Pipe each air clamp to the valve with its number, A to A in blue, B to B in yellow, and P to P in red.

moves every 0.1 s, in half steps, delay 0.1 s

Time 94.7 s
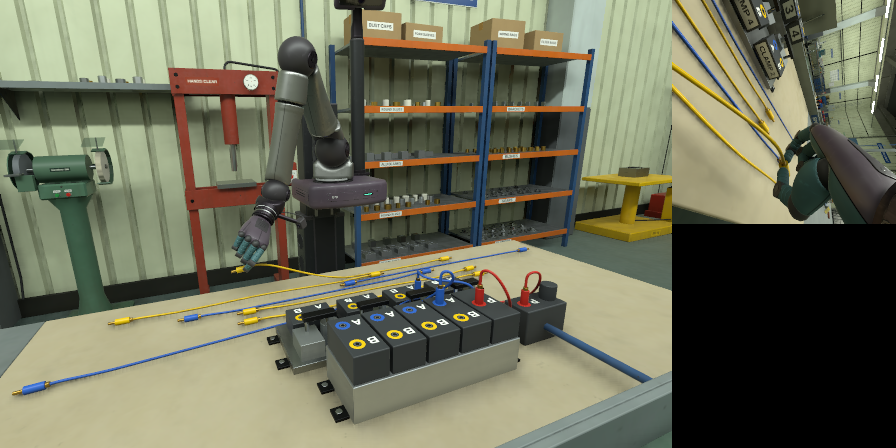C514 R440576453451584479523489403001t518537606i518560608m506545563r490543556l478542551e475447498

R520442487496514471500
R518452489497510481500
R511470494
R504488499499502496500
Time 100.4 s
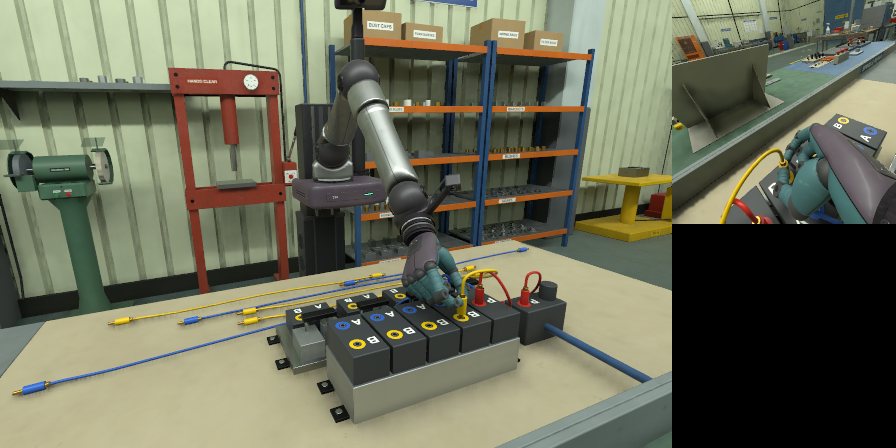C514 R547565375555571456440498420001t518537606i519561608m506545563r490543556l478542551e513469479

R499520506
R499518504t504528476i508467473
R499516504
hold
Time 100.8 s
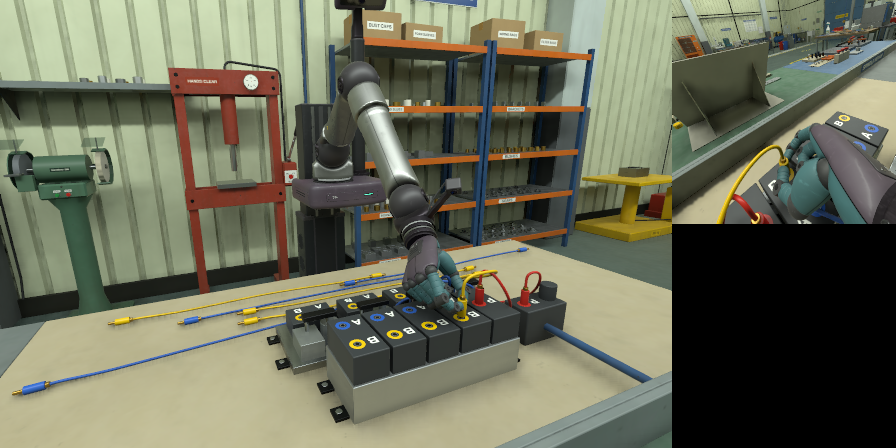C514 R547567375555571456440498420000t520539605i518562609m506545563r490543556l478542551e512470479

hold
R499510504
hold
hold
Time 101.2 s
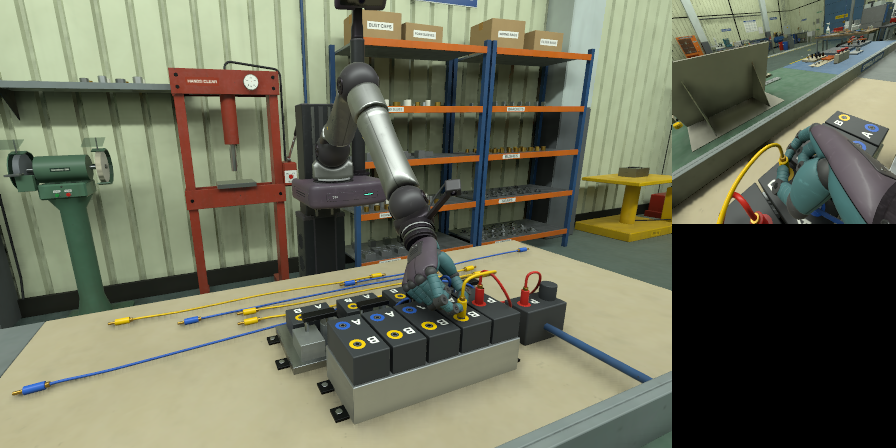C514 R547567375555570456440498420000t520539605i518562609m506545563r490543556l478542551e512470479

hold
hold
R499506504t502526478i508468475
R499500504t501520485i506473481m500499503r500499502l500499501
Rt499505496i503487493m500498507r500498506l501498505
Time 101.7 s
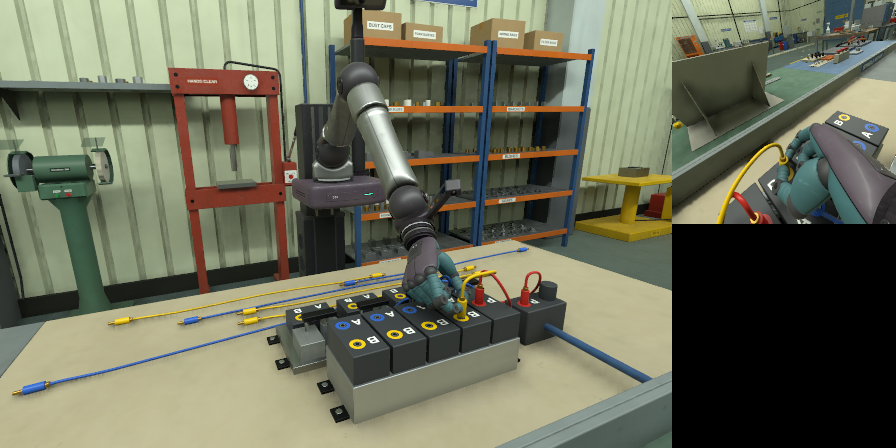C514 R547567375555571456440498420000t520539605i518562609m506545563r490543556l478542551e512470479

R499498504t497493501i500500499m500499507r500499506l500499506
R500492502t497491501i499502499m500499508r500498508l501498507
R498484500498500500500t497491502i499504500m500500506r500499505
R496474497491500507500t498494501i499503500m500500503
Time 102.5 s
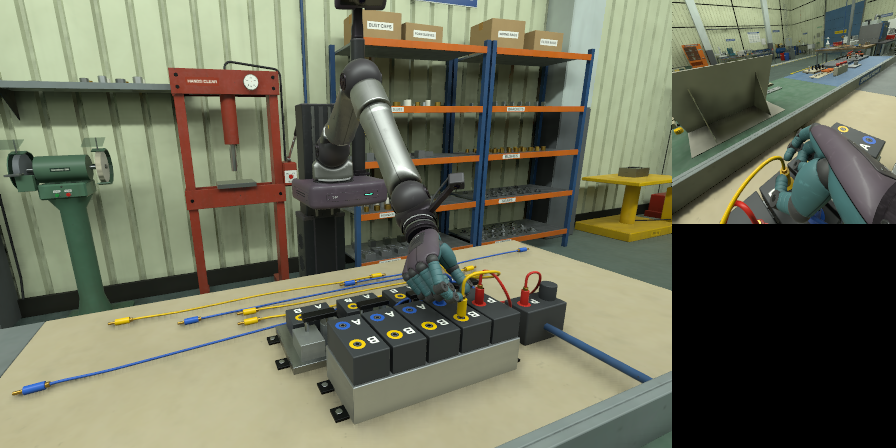C514 R547562375551571451440488421010t517529607i518564608m506543574r490540566l479539559e514468481

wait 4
R496500501
hold
hold
hold
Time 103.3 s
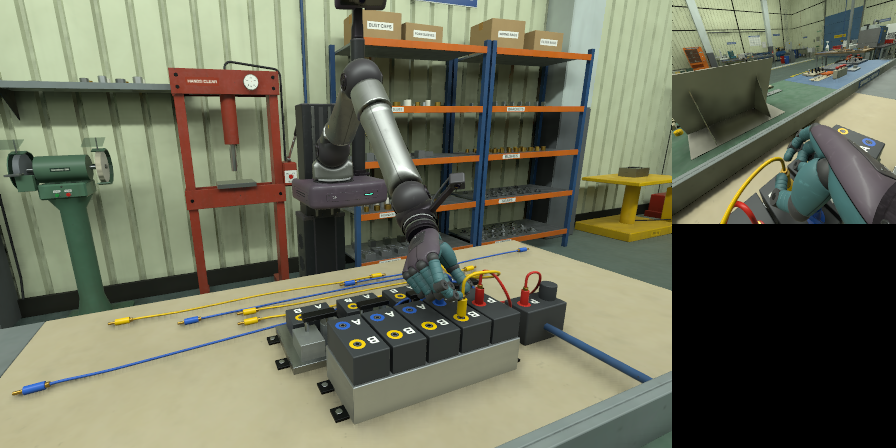C514 R547562374551570450440487421009t518530607i518564608m506543574r490540566l479539559e514468480

hold
Rt500504500i501495500
hold
Ri501495500
Rt500502500i500497500
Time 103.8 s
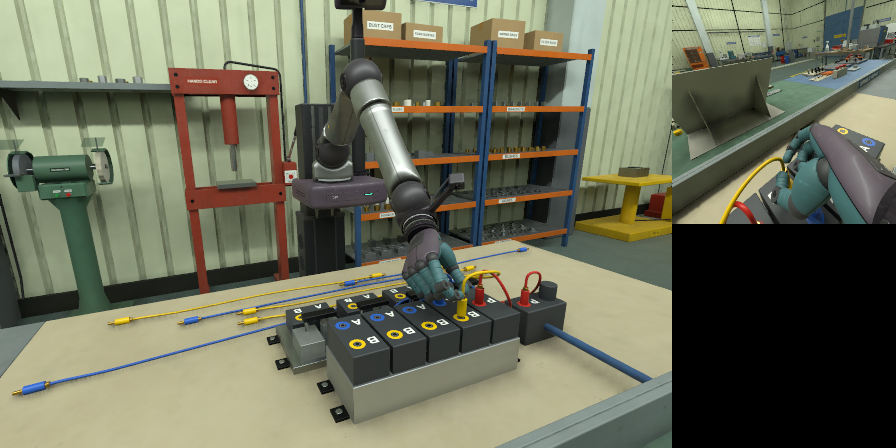C514 R547562374551570450440487421003t518533607i519559608m506543574r490540566l479539559e514468480

Rt500502500i500498500
Rt500498500
Rt500503497i501495497m500500499r500500499l500500499
R498500502t501511493i502488493m500500497r500500497l500501498
Rt502516491i503485491m500500497l501500497
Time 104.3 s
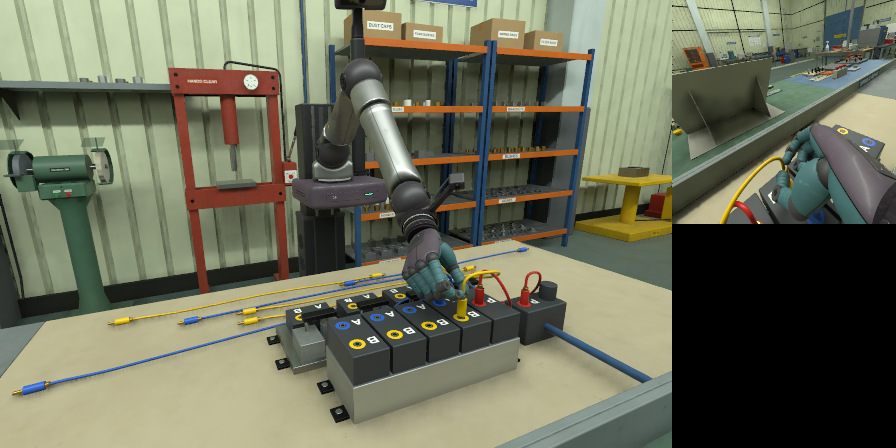C514 R547562374551570450440487421000t518535606i519555607m506543573r490540565l479539559e514468480

Rt502513493i503487493m500500497r500500497l501501497
Rt501511495i502490495m500500497r500500497
Rt501510495m500500497l501501498
Rt501508496i502492496m500500497r500500497l500500498
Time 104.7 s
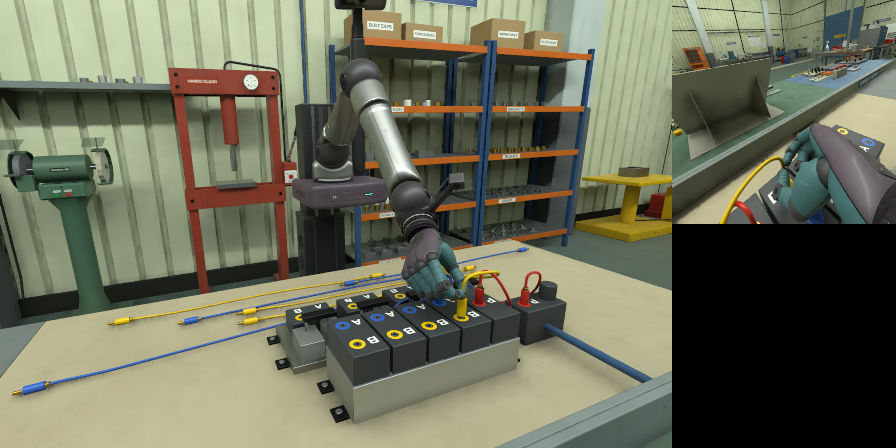C514 R547562375551570450440487421000t518535606i519555608m506543569r490540561l479540555e514468480

R500506502t500506497i501494497m500500497l500500498
R500510502t500505498i500495498m500500497r500501497l500500498
R500518502t500504498i500496498l500501498
R500524502t499503499i500497499m500501499l500501499
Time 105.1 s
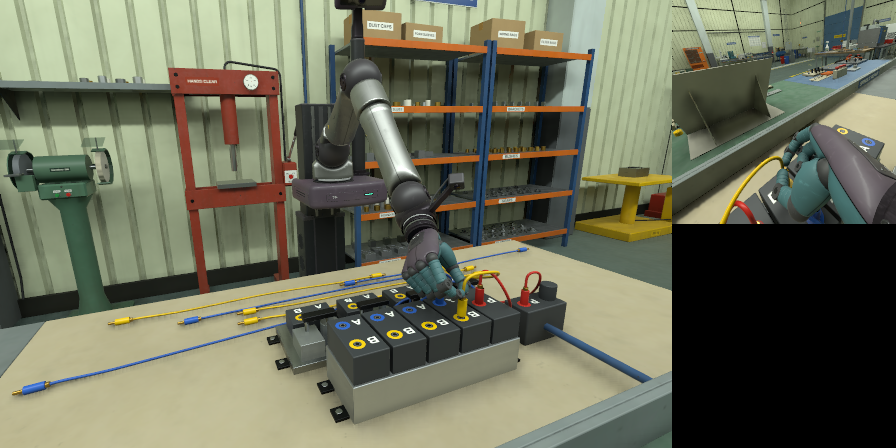C514 R547563375551570450440487421000t518535606i519555608m506543565r490541558l479540553e514468480

R499528504t499502499m500501501r500501501l500501501
R501532504t498501500i500498499m500501502r500501502l500500502
R501540504m500500503r500500503l501499503
R501540504t498503500i501496499
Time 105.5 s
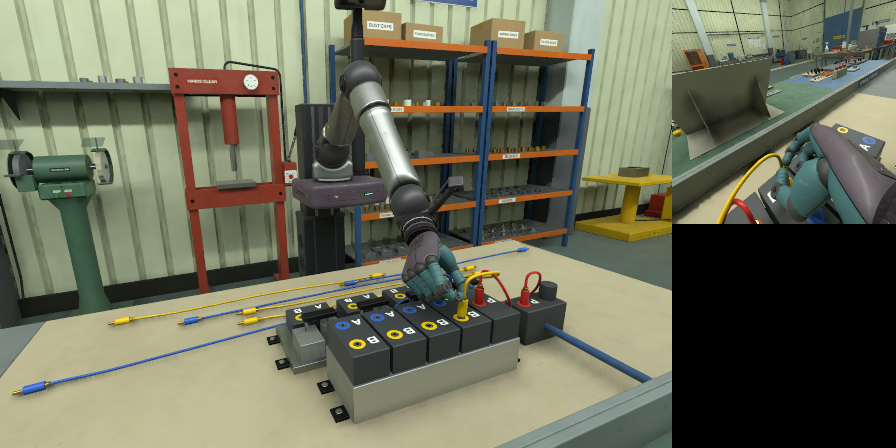C514 R546564375551570450440487421000t520535605i519555607m507544566r490542559l478541554e514470479

R503532505t498505500i501494499r499500500l501500500
Rt498507498i501492497m500500498r500501498l500501498
Rt498509497i501490496m500500497
Rr500501497l500500498
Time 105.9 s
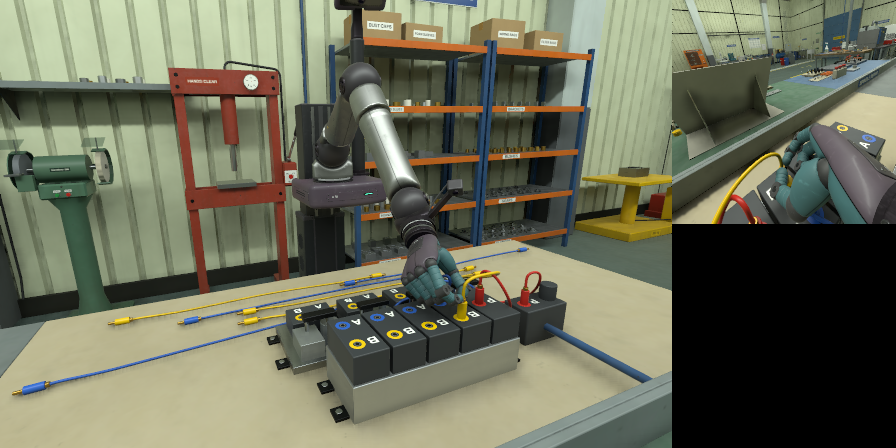C514 R546565375551570449440486421000t520536604i519556607m507544567r490542559l479541554e514470479

Rm500501498l500501498
Rl500500499
R502520502t498506499i501494498m500500501r500499501l500500501
R502510500t498499501i500503500m500500502r500500504
R500504500t497494502i499508501m500499505r500497506l500499504
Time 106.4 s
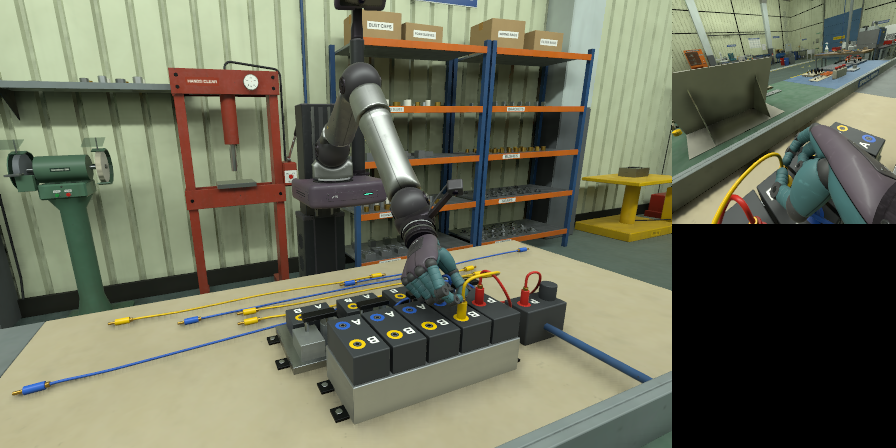C514 R546565375551570450440487421000t520536604i519556607m507544565r490542558l478541553e514470479

R500498500t497493503i499510502r500499507
R500492500t496492504i498509502m500500506
R500488502t496493503i499503500m500500506r500500502l500500502
R495470507t496494503r500500501
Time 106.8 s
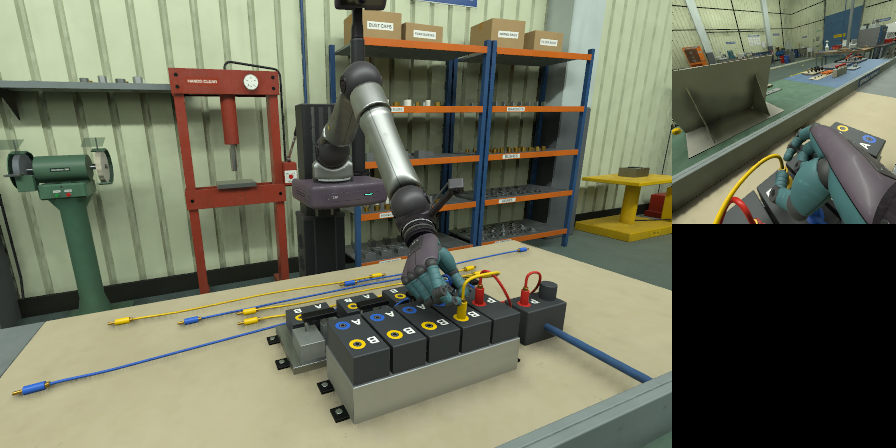C514 R547564374551571451440488421010t518530606i517566608m507544571r490540565l478540556e514469480

R486442514500500500500t498497501i500499500r500500501l500500502
R477414529504502501500t501501499
R475400543508506503500t502503499l501500501
R484420548512508504500
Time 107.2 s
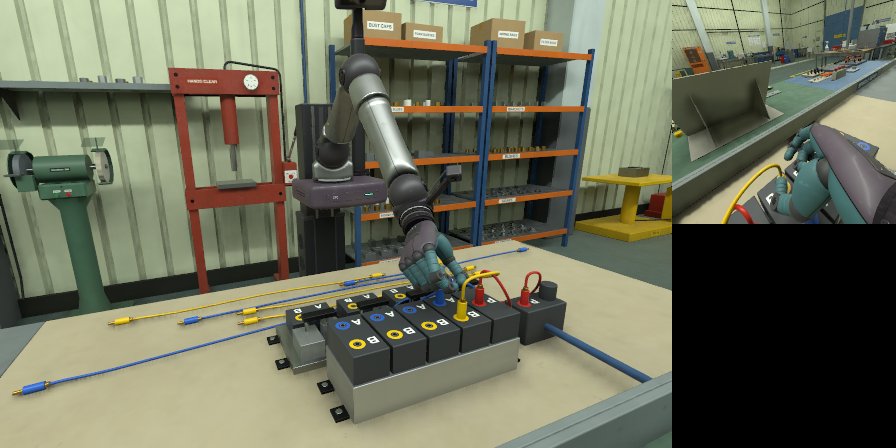C514 R544555377550571451440488421013t516527607i517565608m507544574r490540566l478540558e514459486

R495450548513508506500l501499501e560452566
R501476545515508506500e572474558
R502484541515508506500e578486555
R502482541513508506500e567486551
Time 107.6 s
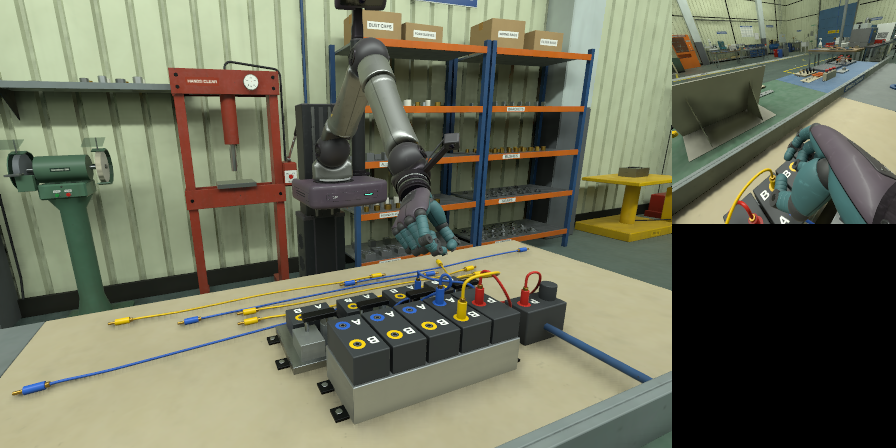C514 R543547385546576455436492423010t518529607i517565608m507544574r490540566l479539559e525452497

R505488547515510506500e528480539
R512502569523514510500e478468525
R520518592533520511500
R527530612540522514500
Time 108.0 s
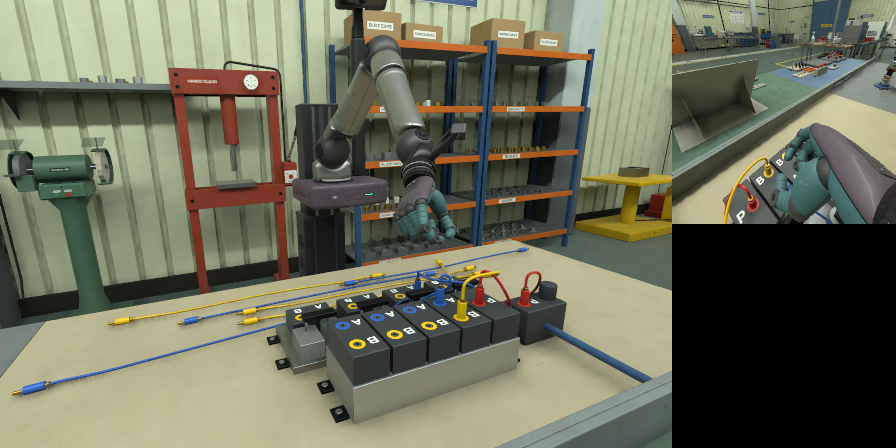C514 R544545393539582459432497427010t518529607i517565608m507544574r490540566l479539559e526448503

R532536618542524517500
R534542619544524517500
R532542616544524517500
R532542616542524517500
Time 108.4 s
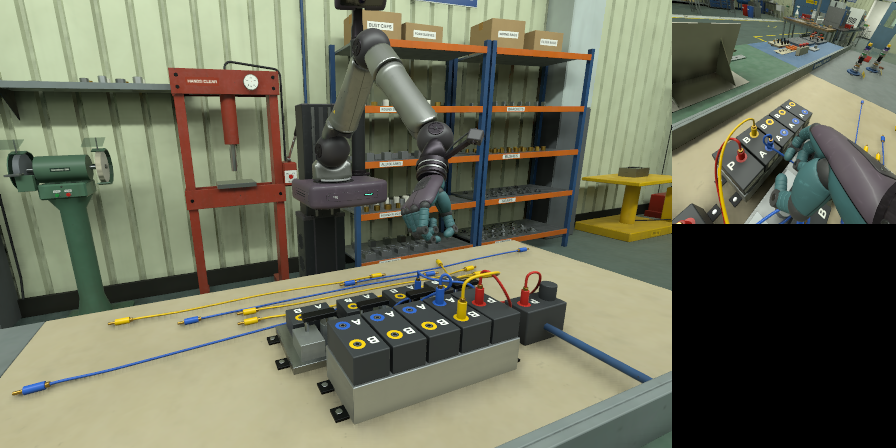C514 R549552413527593475422506438010t518529607i517565608m507544574r490540566l479539559e523446504

R532542616542524517500
R533542614542524519500e532522491
R533540614542524519500e536528487
R533540612542524517500e539532486
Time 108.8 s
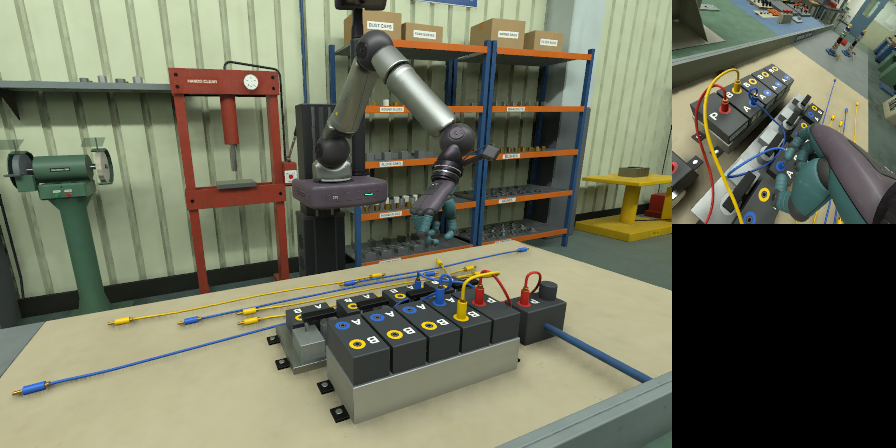C514 R555559433515599495414511451010t518529607i517565608m507544574r490540566l479539559e527448503

R533542614542524517500
R533542612542526517500
R531542612542526517500e524550461
R531540612542526517500e512558449
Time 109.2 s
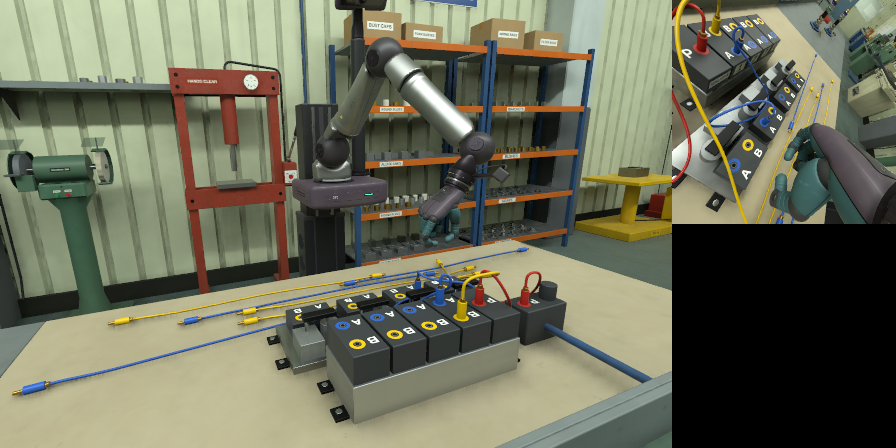C514 R560566453507598517406512467010t518529607i517565608m507544574r490540566l479539559e533454500

R531540612542524517500e498568435
R531540612542524517500e493580428
R531542610542524517500e500586435
R531542610542524517500e505592442
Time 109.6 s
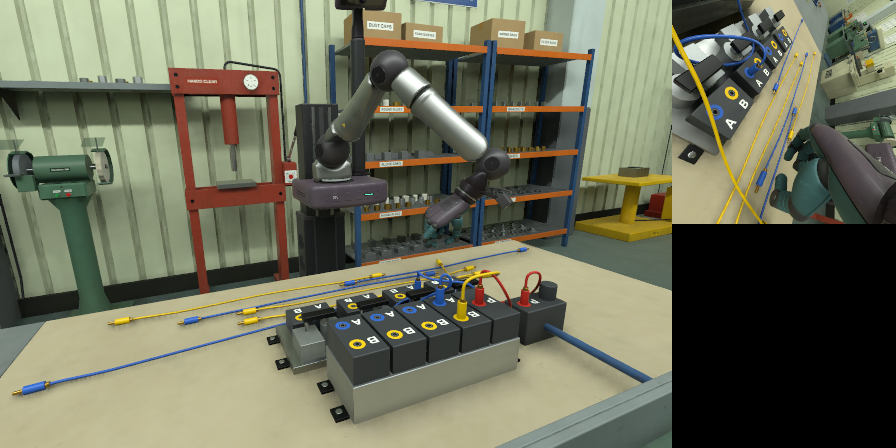C514 R566573472501592540402508483010t518529607i517565608m507544574r490540566l479539559e533466489

R531544610540524516500e511592453
R530548608532518513500e511592457
R525550597525514508500e511580467
R517550572514508504500e510564477
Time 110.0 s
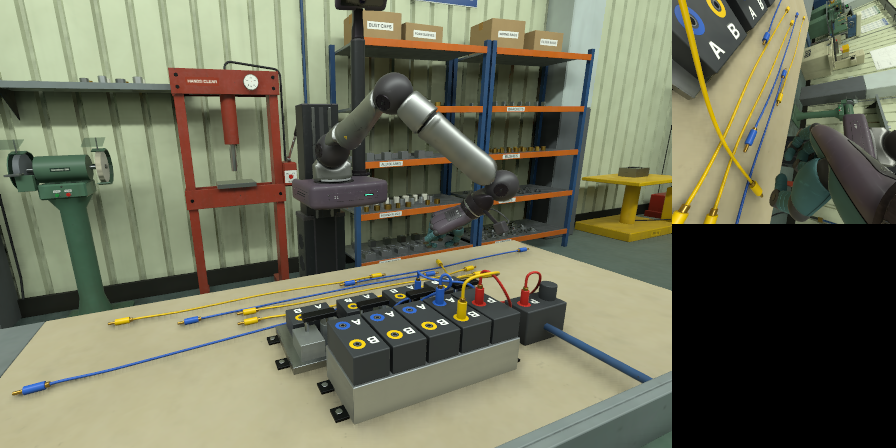C514 R571580491499581558400501497010t518529607i517565608m507544574r490540566l479539559e535481482

R511542544e507552483
R504528523
R501514508
hold
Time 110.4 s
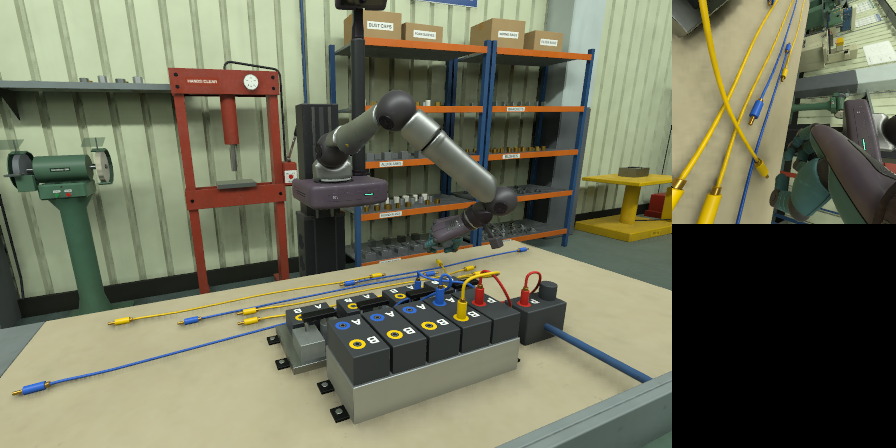C514 R573587499500579561400500499010t518529607i517565608m507544574r490540566l479539559e535487480

hold
hold
R498514500500502500500
R500528500
R500542500498504500500
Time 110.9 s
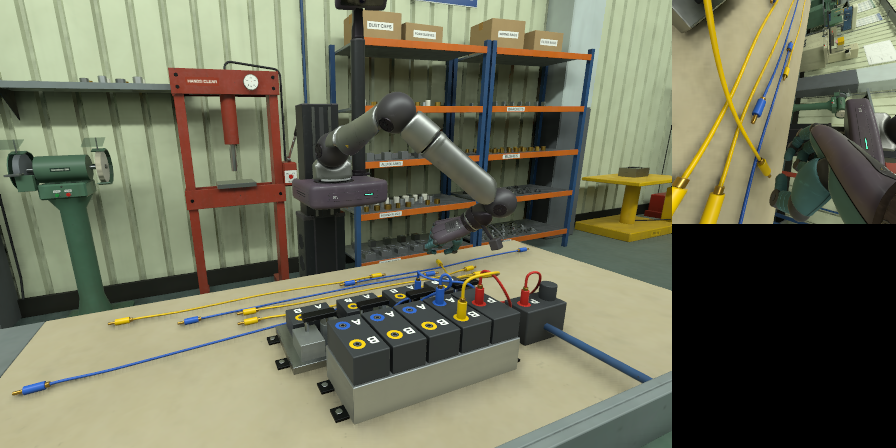C514 R573588499500579562400500500010t518529607i517565608m507544574r490540566l479539559e536489480

R500544500
R498538500
R498528500e499530492
R498516500
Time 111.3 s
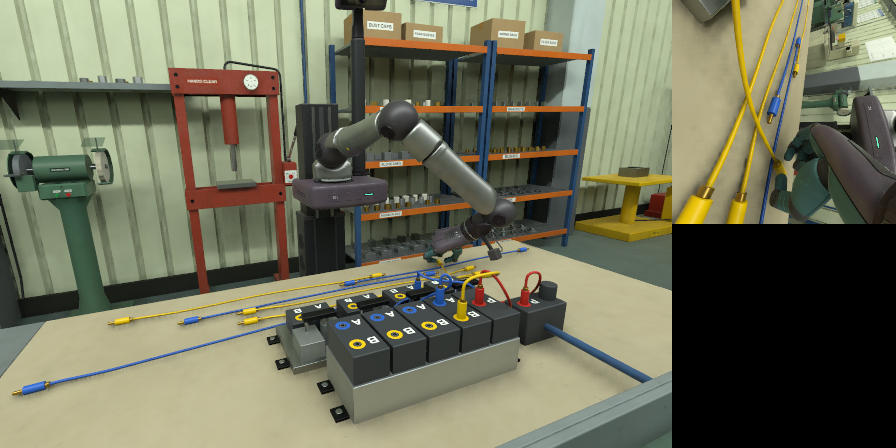C514 R574596499501579561400500501010t518529607i517565608m507544574r490540566l479539559e537494479

hold
hold
hold
R495502503t502503501i501495500
hold
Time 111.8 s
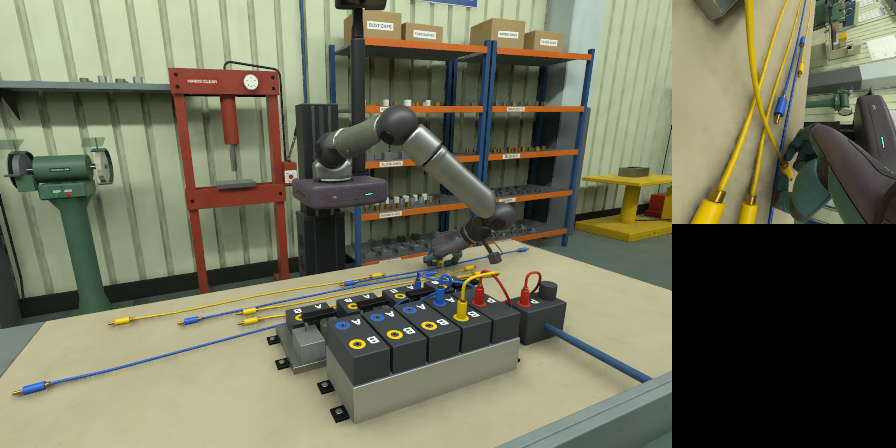C514 R574597498501579561400501501010t516530606i517565608m507544574r490540566l479539559e536495478

Rt502503501i501495500
Rt501499500i500495500
Ri500495500
Ri500495500
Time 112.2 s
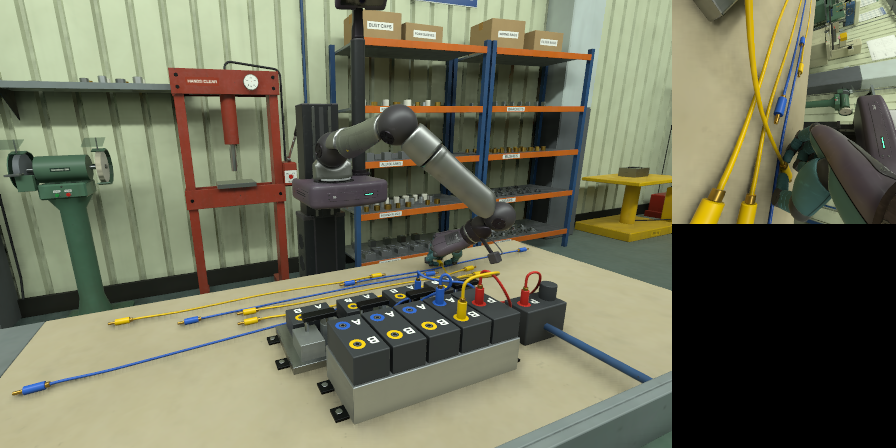C514 R574597498501580561400501501006t516530606i518559608m507544574r490540566l479539559e536495478

Ri501495500
Ri500499500
Rt502513495i502489493m500500498r500500498l500500499
Rt504525487i505480484m500500497r500500497l500500497
